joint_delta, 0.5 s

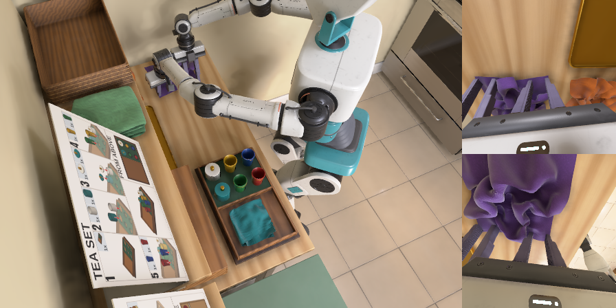R joints 85 1 -110 35 120 -78 74, 563 -33 16, -19 20 -96, -70 -71 0, 32. L joints 85 8 -105 46 -82 59 1, 658 60 17, 22 -17 -96, 60 80 0, 33. Torso joints 286. Base. Camera 66 888 1230, 16 -47 -87, -93 -36 3

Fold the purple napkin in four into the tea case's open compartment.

R491493501483498499492500 L493497500492499495496500 B500500500
